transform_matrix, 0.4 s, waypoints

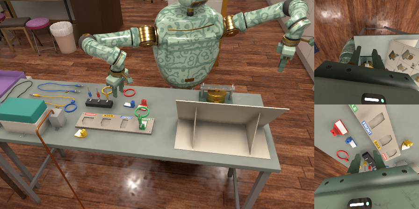R 361 -433 162, -11 -12 -99, 75 -66 -1, 38. L 454 348 245, 0 0 -100, 83 -56 -1, 33. Base. Camera 1248 -367 855, -73 10 -67, 18 98 -4
right matrix: 0.646 0.755 -0.113 0.361 0.746 -0.656 -0.117 -0.433 -0.162 -0.009 -0.987 0.162; gripper: 0.038
left matrix: 0.561 0.828 -0.004 0.454 0.828 -0.561 0.004 0.348 0.001 -0.006 -1.000 0.245; gripper: 0.033
base: 0.000 0.000 0.000

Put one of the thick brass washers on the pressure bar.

right matrix: 0.746 0.662 -0.073 0.310 0.660 -0.750 -0.055 -0.591 -0.091 -0.007 -0.996 0.155
left matrix: 0.560 0.829 -0.005 0.454 0.829 -0.559 0.005 0.348 0.002 -0.007 -1.000 0.245
